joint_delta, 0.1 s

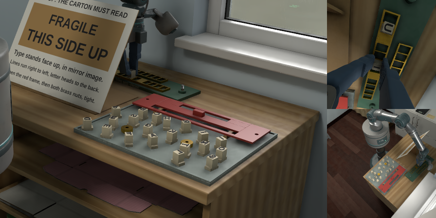R joints -19 68 71 -1 41 96, 665 223 35, 1 0 -100, 97 23 1, 19. Torso joints 349. Base. Camera -241 -1151 576, 56 74 -37, 81 -58 6

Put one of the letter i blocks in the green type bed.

R500501499499500501510 B500500500
